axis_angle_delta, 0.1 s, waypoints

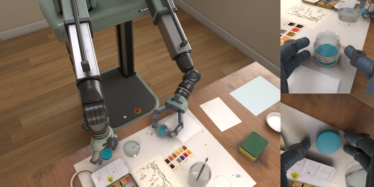R 636 -332 18, 0 0 -100, -47 88 0, 53, tips 0 -36 145, 12 34 146, -12 34 146. L 662 -98 25, 42 -83 -36, -89 -45 0, 55, tips 0 37 145, 12 -36 147, -12 -36 147. Camera 1035 -422 798, -56 33 -76, 51 86 0

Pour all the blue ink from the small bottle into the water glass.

right position: 0.0 0.0 -0.2; rotation: -0.61 -0.71 -0.35 0.5; gripper: 1.9; thumb: 0.0 1.5 0.0; index: 0.0 -1.3 0.0; middle: 0.0 -1.3 0.0
left position: 0.0 0.0 0.0; gripper: 2.2; thumb: 0.0 -1.7 0.0; index: 0.0 1.5 0.0; middle: 0.0 1.5 0.0
